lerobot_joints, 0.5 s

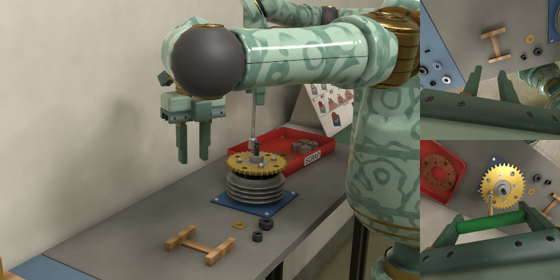R joints 87 16 -75 101 133 -132 -89, 415 -27 1095, 0 -1 -100, -66 75 -1, 104. L joints 103 71 -101 128 123 -104 59, 359 305 1053, 0 0 -100, -50 -86 0, 32. Torso joints 389. Base. Camera -196 1081 1402, 53 -79 -32, -83 -56 0
{"right_j1.pos": 87.5, "right_j2.pos": 15.9, "right_j3.pos": -75.2, "right_j4.pos": 101.4, "right_j5.pos": 133.4, "right_j6.pos": -131.8, "right_j7.pos": -89.4, "right_grip.pos": 94, "left_j1.pos": 102.7, "left_j2.pos": 71.5, "left_j3.pos": -100.6, "left_j4.pos": 128.4, "left_j5.pos": 122.5, "left_j6.pos": -104.0, "left_j7.pos": 59.2, "left_grip.pos": 29, "t1.pos": 388.8, "forward.pos": 0.0, "left.pos": 0.0, "turn_left.pos": 0.0}

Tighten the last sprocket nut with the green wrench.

{"right_j1.pos": 85.8, "right_j2.pos": 16.0, "right_j3.pos": -75.3, "right_j4.pos": 101.6, "right_j5.pos": 131.4, "right_j6.pos": -131.4, "right_j7.pos": -89.9, "right_grip.pos": 85, "left_j1.pos": 102.7, "left_j2.pos": 71.5, "left_j3.pos": -100.6, "left_j4.pos": 128.4, "left_j5.pos": 122.5, "left_j6.pos": -104.0, "left_j7.pos": 59.2, "left_grip.pos": 29, "t1.pos": 388.8, "forward.pos": 0.0, "left.pos": 0.0, "turn_left.pos": 0.0}
